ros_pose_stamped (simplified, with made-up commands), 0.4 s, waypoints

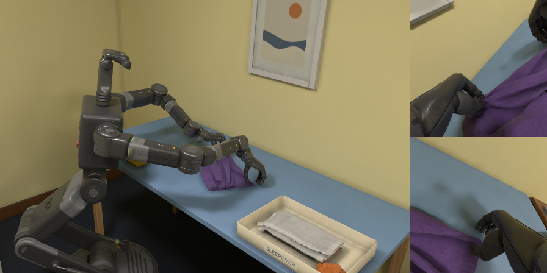R 702 -148 803, -9 0 -100, 100 -5 -9, 36, tips 15 21 124, 21 72 125, 4 73 125, -12 73 122, -28 75 109. L 637 126 826, 41 -2 -91, -91 4 -41, 0, tips 15 -39 125, 22 -53 126, 5 -52 126, -12 -47 122, -28 -49 109. Base. Camera 61 -1656 1721, 24 89 -40, 97 -24 3
right_pose: {position: {x: 0.7016, y: -0.1479, z: 0.8034}, orientation: {x: -0.724, y: -0.689, z: 0.031, w: 0.030}}
right_gripper: {position: 0.0361}
right_thumb: {thumb_x: 0.0151, thumb_y: 0.0213, thumb_z: 0.1242}
right_index: {index_x: 0.0211, index_y: 0.0722, index_z: 0.1254}
right_middle: {middle_x: 0.0039, middle_y: 0.0726, middle_z: 0.1255}
right_ring: {ring_x: -0.0125, ring_y: 0.0727, ring_z: 0.1219}
right_little: {little_x: -0.0278, little_y: 0.0752, little_z: 0.1091}
left_pose: {position: {x: 0.6367, y: 0.1257, z: 0.8262}, orientation: {x: -0.675, y: 0.708, z: -0.150, w: 0.145}}
left_gripper: {position: 0.0000}
left_thumb: {thumb_x: 0.0147, thumb_y: -0.0390, thumb_z: 0.1249}
left_index: {index_x: 0.0217, index_y: -0.0531, index_z: 0.1265}
left_middle: {middle_x: 0.0046, middle_y: -0.0522, middle_z: 0.1255}
left_ring: {ring_x: -0.0122, ring_y: -0.0469, ring_z: 0.1219}
left_little: {little_x: -0.0278, little_y: -0.0486, little_z: 0.1093}
base: {forward: 0.0000, left: 0.0000, turn_left: 0.000}

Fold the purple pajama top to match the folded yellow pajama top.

right_pose: {position: {x: 0.7016, y: -0.1479, z: 0.8014}, orientation: {x: -0.724, y: -0.688, z: 0.030, w: 0.029}}
right_thumb: {thumb_x: 0.0152, thumb_y: 0.0211, thumb_z: 0.1242}
right_middle: {middle_x: 0.0040, middle_y: 0.0730, middle_z: 0.1254}
right_ring: {ring_x: -0.0124, ring_y: 0.0728, ring_z: 0.1219}
right_little: {little_x: -0.0278, little_y: 0.0754, little_z: 0.1091}
left_pose: {position: {x: 0.6358, y: 0.1255, z: 0.8254}, orientation: {x: -0.673, y: 0.710, z: -0.147, w: 0.145}}
left_thumb: {thumb_x: 0.0186, thumb_y: -0.0727, thumb_z: 0.1084}
left_index: {index_x: 0.0190, index_y: -0.0319, index_z: 0.1171}
left_middle: {middle_x: 0.0049, middle_y: -0.0428, middle_z: 0.1203}
left_ring: {ring_x: -0.0122, ring_y: -0.0468, ring_z: 0.1219}
left_little: {little_x: -0.0277, little_y: -0.0485, little_z: 0.1093}
base: {forward: -0.0008, left: 0.0000, turn_left: 0.000}
